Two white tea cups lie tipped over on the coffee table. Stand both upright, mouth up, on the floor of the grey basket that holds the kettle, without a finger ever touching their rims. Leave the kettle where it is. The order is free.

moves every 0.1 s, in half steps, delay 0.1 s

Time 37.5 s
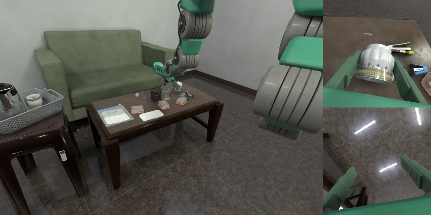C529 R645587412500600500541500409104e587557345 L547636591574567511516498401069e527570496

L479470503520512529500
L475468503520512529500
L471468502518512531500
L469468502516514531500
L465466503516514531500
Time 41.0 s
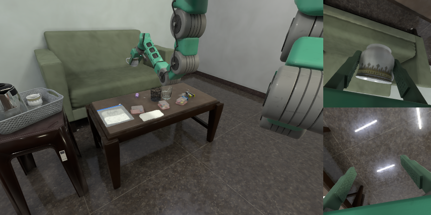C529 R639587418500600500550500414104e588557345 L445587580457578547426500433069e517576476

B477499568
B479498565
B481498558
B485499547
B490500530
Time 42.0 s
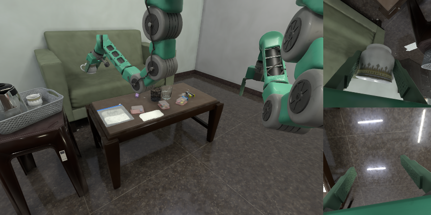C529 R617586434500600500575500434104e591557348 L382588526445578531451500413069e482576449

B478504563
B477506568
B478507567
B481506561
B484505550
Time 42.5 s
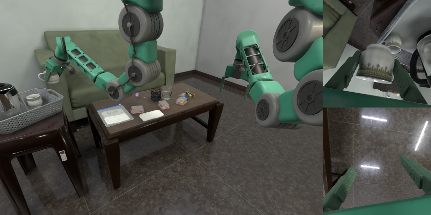C529 R594587441500600500588500453104e590557352 L344587475439578517472500404069e460576426

B488504536
B494502518
hold
hold
hold
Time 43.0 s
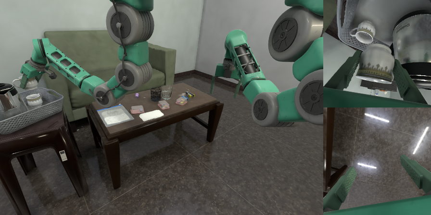C529 R585587442500600500592500461104e589557354 L333587454438578512481500402069e452576413

hold
hold
hold
hold
L502502502
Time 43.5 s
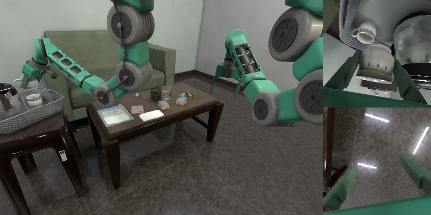C529 R585587443500600500592500461104e589557354 L333587455438578512481500402069e452576413

L501518510
L502538516
L501556518
L502566516500498502500
L501572508
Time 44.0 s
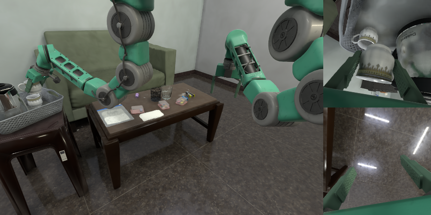C529 R585587443500600500592500461104e589557354 L333596458438578511481499402069e453577413

L502572502
L500572498
L500570498500500500500
L500558500
L500546500
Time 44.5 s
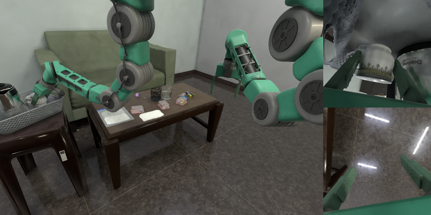C529 R585587443500600500592500461104e589557354 L334616458438578511482499402069e457580412

L500532502
L500522500
L498512500
L500510500
L500504500
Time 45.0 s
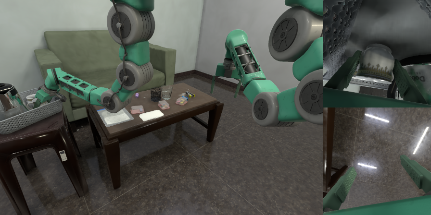C529 R585587443500600500592500461104e589557354 L333622459438577511482499402069e458581411

hold
hold
hold
L500502500
L500504500
L500506500
L500500500
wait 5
L502500500500500500513
hold
hold
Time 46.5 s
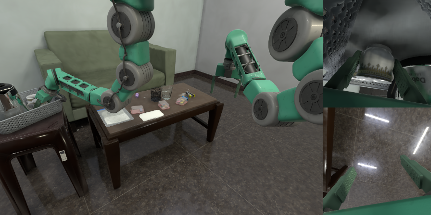C529 R585587443500600500592500461104e589557354 L333623459437577511482499402069e458582411

hold
hold
hold
L500496500
L504482499
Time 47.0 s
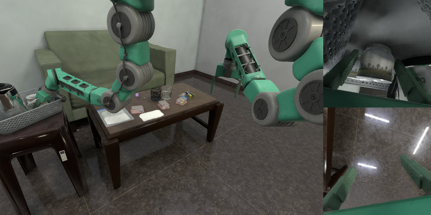C529 R585587443500600500592500461104e589557354 L334623459438577511482499402082e458582411

L506464499
L510446497
L514432498
L521424497
L527420496
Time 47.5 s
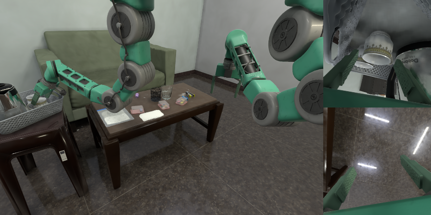C529 R585587443500600500592500461104e589557354 L336610458437577511482499402082e459581411

L541422494
L552434491500500498522
L554450491
L544466492
L523484495498500500500
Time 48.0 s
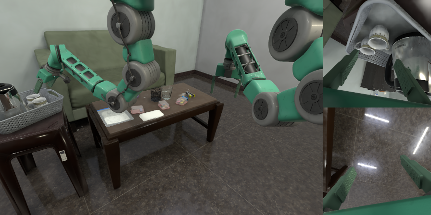C529 R585587443500600500592500461104e589557354 L348593456438577511482500402082e464580409

L506496499
hold
hold
hold
hold
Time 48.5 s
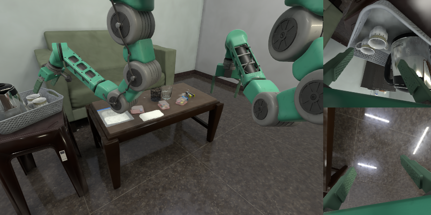C529 R585587443500600500592500461104e589557354 L350592456438578510482499402104e466580408

hold
hold
hold
hold
hold
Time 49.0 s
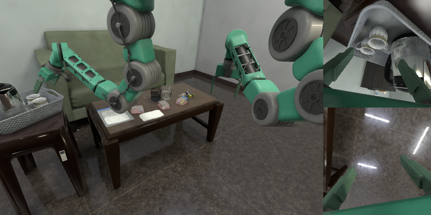C529 R585587443500600500592500461104e589557354 L350592456438578510482499402104e466580408

hold
hold
hold
hold
hold
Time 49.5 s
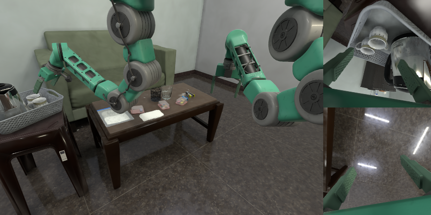C529 R585587443500600500592500461104e589557354 L350592456438578510482499402104e466580408

done
